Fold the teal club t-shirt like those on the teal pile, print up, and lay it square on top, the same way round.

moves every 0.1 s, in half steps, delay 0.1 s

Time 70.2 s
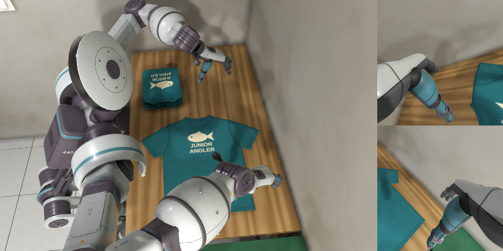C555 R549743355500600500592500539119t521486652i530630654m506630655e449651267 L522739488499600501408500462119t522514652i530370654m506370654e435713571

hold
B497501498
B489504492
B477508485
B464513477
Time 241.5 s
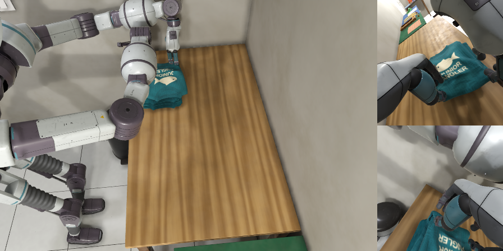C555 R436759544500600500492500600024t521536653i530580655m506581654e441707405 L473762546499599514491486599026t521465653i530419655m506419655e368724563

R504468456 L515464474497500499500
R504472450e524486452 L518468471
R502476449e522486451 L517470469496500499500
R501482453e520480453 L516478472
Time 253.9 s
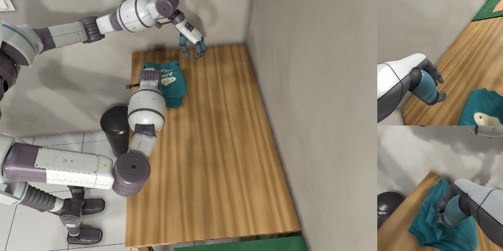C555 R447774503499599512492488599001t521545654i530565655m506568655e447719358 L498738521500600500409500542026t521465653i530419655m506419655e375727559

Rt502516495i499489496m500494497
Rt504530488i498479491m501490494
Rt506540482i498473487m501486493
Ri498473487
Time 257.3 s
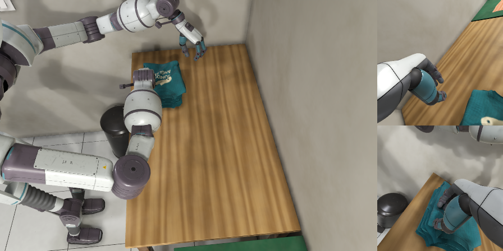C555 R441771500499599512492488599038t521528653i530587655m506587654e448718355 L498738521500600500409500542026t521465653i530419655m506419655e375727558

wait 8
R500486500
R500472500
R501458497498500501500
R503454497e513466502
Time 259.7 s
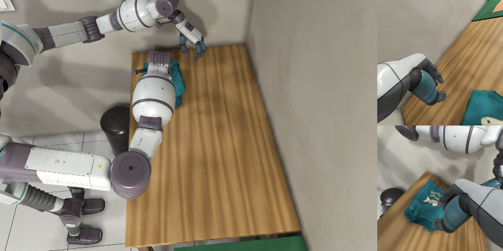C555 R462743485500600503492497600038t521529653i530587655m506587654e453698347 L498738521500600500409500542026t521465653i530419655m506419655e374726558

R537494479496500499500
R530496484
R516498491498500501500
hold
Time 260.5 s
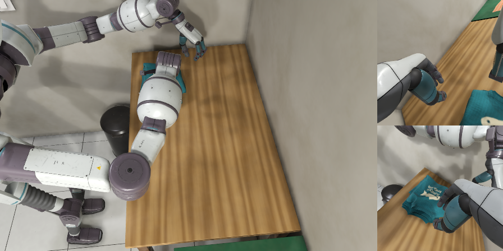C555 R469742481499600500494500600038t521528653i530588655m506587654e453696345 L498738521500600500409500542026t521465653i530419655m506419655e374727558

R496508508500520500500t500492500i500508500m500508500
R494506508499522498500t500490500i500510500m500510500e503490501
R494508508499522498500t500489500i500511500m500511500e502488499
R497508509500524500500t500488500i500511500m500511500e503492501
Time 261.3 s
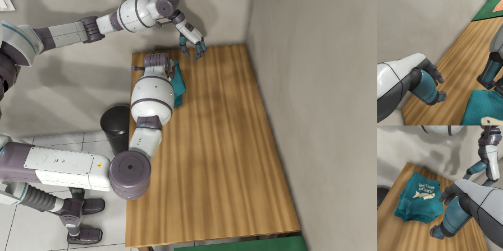C555 R468746485499600500525500597086t521505653i530612655m506611655e454695345 L498738521500600500409500542026t521465653i530419655m506419655e375727558

R493514511499528498500t500489500i500510500m500511500
R496516512499528498500t500491500i500508500m500509500
R494516513500530500500m500505500
R496516512500530500500
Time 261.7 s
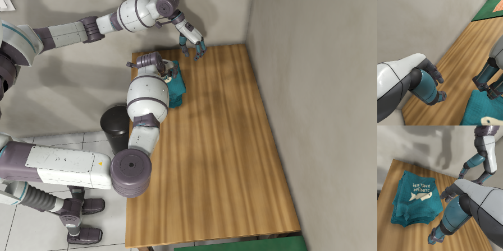C555 R466749487499600500544500590113t521491653i530625655m506624655e454697348 L498738521500600500409500542026t521465653i530419655m506419655e375727559

R493516511499530498500e499508522
R493516511499530498500e499508523
R493516511500532500500e498512526
R494518513500532500500
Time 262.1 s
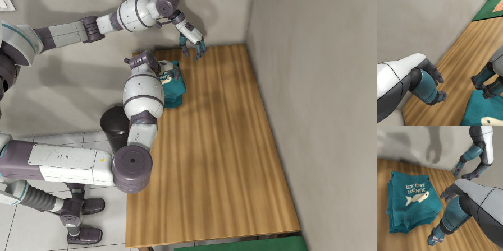C555 R465752489499600500563500578114t521490653i530625655m506625655e453699352 L498738521500600500409500542026t521465653i530419655m506419655e375727558

R494514513499532498500
R494516513499534498500
R492516513499534498500
R492518513499532498500
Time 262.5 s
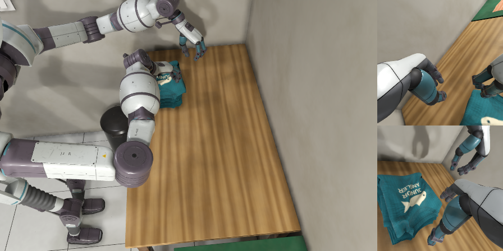C555 R464755492499600501580500560114t521490653i530625655m506625655e452703359 L498738521500600500409500542026t521465653i530419655m506419655e375727558

R492518513499532498500e494512538
R495518510499530498500
R495518510499528498500
R494522508499526498500
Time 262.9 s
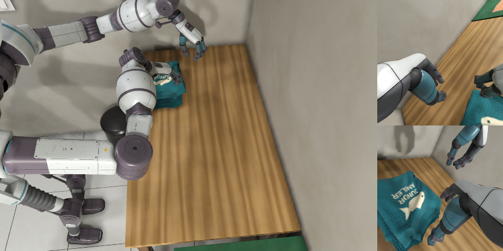C555 R463759494500600501591500541114t521490653i530625655m506625655e451706367 L498738521500600500409500542026t521465653i530419655m506419655e375727558

R494522508499522498500
R496522508499518498500
R496524506499514498500
R496528506500512500500
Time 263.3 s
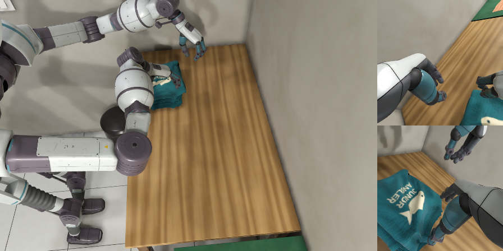C555 R462764496501600501596499527114t521490653i530625655m506625655e449711373 L498738521500600500409500542026t521465653i530419655m506419655e375727558

R499534503500510500500e494514515
R499538503500508500500
R499542503499506498500
R499538503500504500500
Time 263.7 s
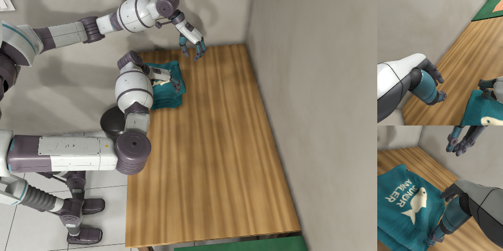C555 R461771496501600501598499520114t521490653i530625655m506625655e447714375 L498738521500600500409500542026t521465653i530419655m506419655e375727558

R498524501500502500500
hold
R500502500
R500502500
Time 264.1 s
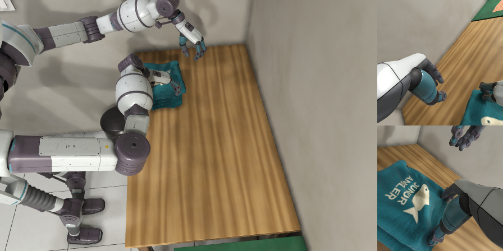C555 R461775497501600501598499519114t521490653i530625655m506625655e446717376 L498738521500600500409500542026t521465653i530419655m506419655e375727559

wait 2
R500504500
R500506500i500500499
R500508500
R499508498
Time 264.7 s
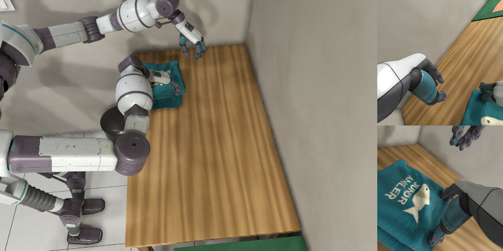C555 R461775497501600501598498519115t521490653i530626655m506625655e446718376 L498738521500600500409500542026t521465653i530419655m506419655e375727559

hold
Ri500498501
hold
Ri500497501
hold
Rt500501500
Ri499497501
R501504497
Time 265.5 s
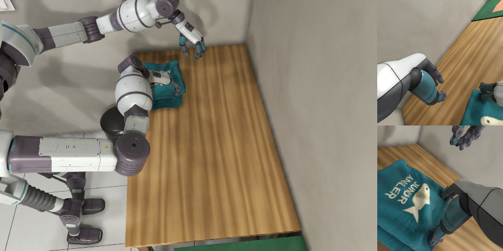C555 R461776497502600501598498519115t521490653i530626654m506626655e446718376 L498738521500600500409500542026t521465653i530419655m506419655e375727559

R501504496500500500500m500499500
R500504494
R499504492i500497501
R501504491
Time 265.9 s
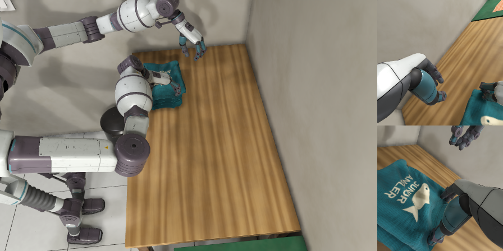C555 R461776496503600501598497519114t522491653i530625655m506625655e446718375 L498738521500600500409500542026t521465653i530419655m506419655e375727559

R501504489
R499504490e502494493
R499504490
R499504492t498500500i499500500
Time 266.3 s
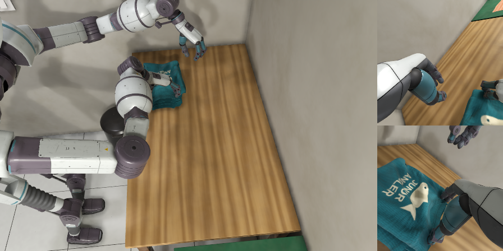C555 R461776494502600501598498519112t522491653i530623655m506625655e446718374 L498738521500600500409500542026t521465653i530419655m506419655e375727559

R500504494
Ri499501500
Ri500501500
R501504497499500498500t497500500
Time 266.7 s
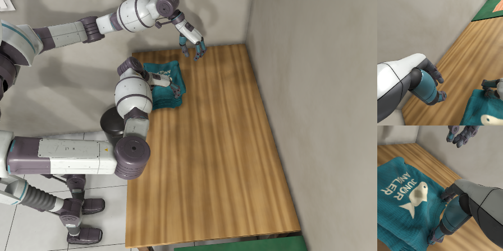C555 R461776493502600501598498519113t522491653i529624655m506625655e446718373 L498738521500600500409500542026t521465653i530419655m506419655e374727558

hold
hold
Ri500501499
R500496500
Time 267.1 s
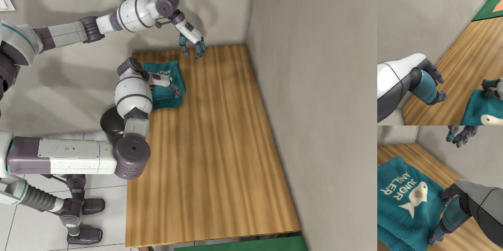C555 R461776493502600501598498518113t522491653i530624655m506625655e446718373 L498738521500600500409500542026t521465653i530419655m506419655e374727558

R500482500t497499499
R500464500
R502454499500500500500t501499500
R501452497e510472499
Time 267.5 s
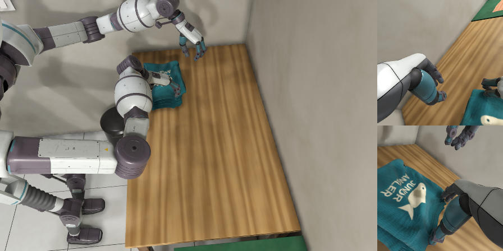C555 R461772493502600501598498518114t519491653i530625654m506625655e447716373 L498738521500600500409500542026t521465653i530419655m506419655e375727558

R503452495498496501500e513468494
R504452492498490501500t501501500e514470485
R506454485501484502500e514472472
R508454480501482502500
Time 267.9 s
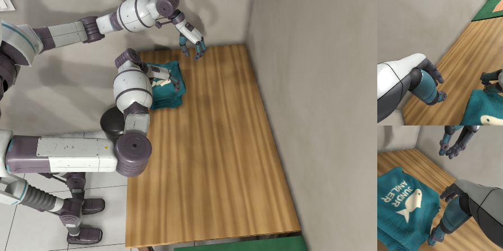C555 R461763492502600500598498522114t521490653i530625654m506625655e449711371 L498738521500600500409500542026t521465653i530419655m506419655e374727558

R509456476500478500500
R508462474500478500500
R508466474501478502500
R509466476501478502500
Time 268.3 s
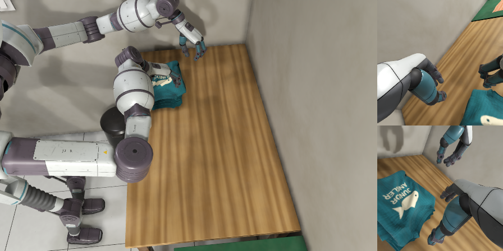C555 R463753487502600501593498537114t521491653i530625654m506625655e452704360 L498738521500600500409500542026t521465653i530419655m506419655e375727559

R508468474501478502500
R509472472499478503500e505474452
R509474470499478503500e505474452
R509476472500480500500e503478453
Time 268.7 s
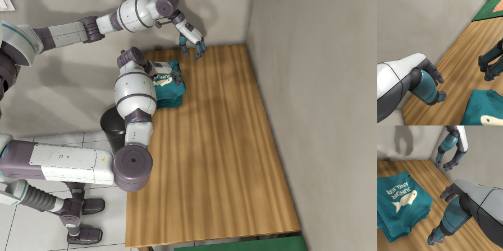C555 R464747482501600500587499550114t521491653i530625654m506625655e453701353 L498738521500600500409500542026t521465653i530419655m506419655e374727559

R509482472501480502500
R510482473501480502500
R508486474501482502500
R505490477500484500500
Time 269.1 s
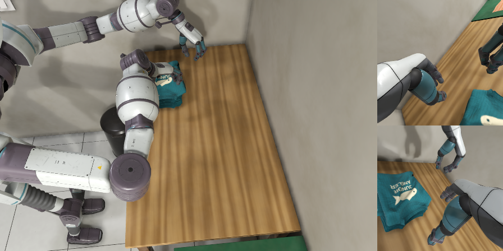C555 R466742476500600500577500564114t521491653i530625654m506625655e453697342 L498738521500600500409500542026t521465653i530419655m506419655e375727559

R506492481498486501500
R504496486499490503500
hold
R501500497
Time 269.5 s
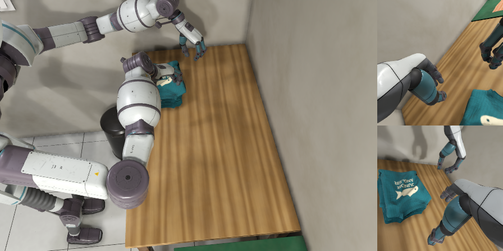C555 R467741472500600500571500570114t521491653i530625654m506625655e453696338 L498738521500600500409500542026t521465653i530419655m506419655e375727559

hold
hold
L499496498t500503500i500498500m500498500
L499492498t500506500i500494500m500494500
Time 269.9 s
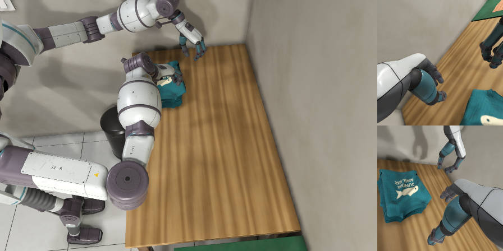C555 R467741472499600500571501570114t521491653i530625654m506625655e453696338 L498738521500600500409500542026t521465653i530419655m506419655e375727559

L501486496t500509500i500491500m500491500
L501484496t500511500i500489500m500490500
L500482494t500511500i500489500m500489500
L499482496t500511500i500489500m500489500
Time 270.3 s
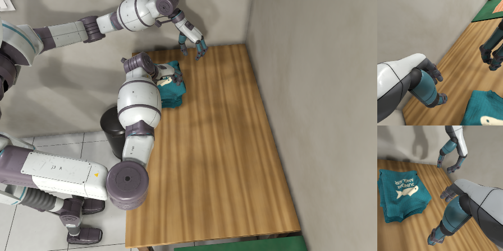C555 R467741472499600500571501570114t521491653i530625654m506625655e453696338 L498735521500600500409500542044t521474653i530410655m506410655e375726558

L499480496t500511500i500490500m500489500
L500480494t500511500i500489500m500489500
L500478494t500512500i500489500m500489500
L500480494
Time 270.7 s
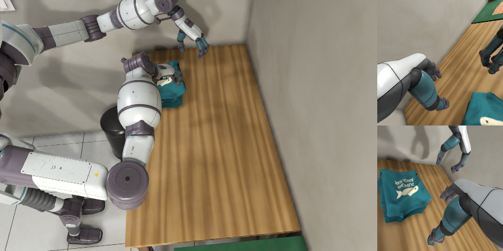C555 R467741472499600500571501570114t521491653i530625654m506625655e453696338 L498731520500600500409500542071t521487653i530396655m506396655e377725558

L501478496
L500480494
L501482496
L499486496
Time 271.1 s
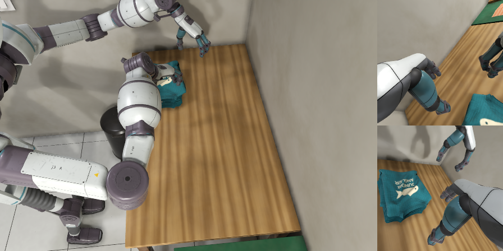C555 R467741472499600500571501570114t521491653i530625654m506625655e453696338 L498727518500600500409500542087t521496653i530389655m506388655e379723558

L499486496
L499488498
hold
hold
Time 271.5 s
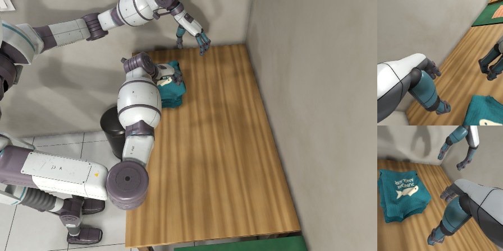C555 R467741472499600500571501570114t521491653i530625654m506625655e453696338 L497724518500600500409500542087t521496653i530389655m506388655e380722558

hold
hold
hold
hold
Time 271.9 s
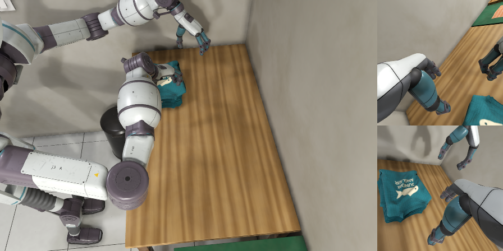C555 R467741472499600500571501570114t521491653i530625654m506625655e453696338 L497724518500600500409500542087t521496653i530389655m506388655e380722558

hold
hold
hold
hold
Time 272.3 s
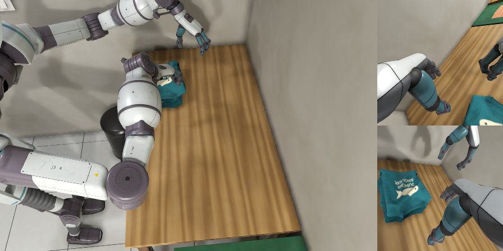C555 R467741472499600500571501570114t521491653i530625654m506625655e453696338 L497724518500600500409500542087t521496653i530389655m506388655e380722558

done
